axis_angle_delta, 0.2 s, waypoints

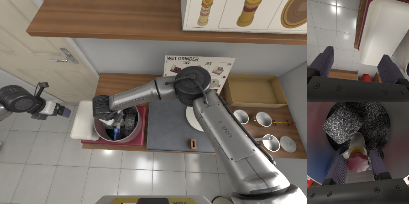R 358 190 1078, 0 0 -100, 88 -48 0, 50. L 370 459 1132, 0 0 -100, -5 -100 0, 94. Base. Head 0 69. Camera 216 0 1672, 36 0 -93, 0 -100 0

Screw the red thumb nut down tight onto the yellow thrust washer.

right position: 0.0 0.1 0.0; rotation: 0.00 0.00 -1.00 0.5; gripper: 1.0
base: 0.0 0.0 0.0
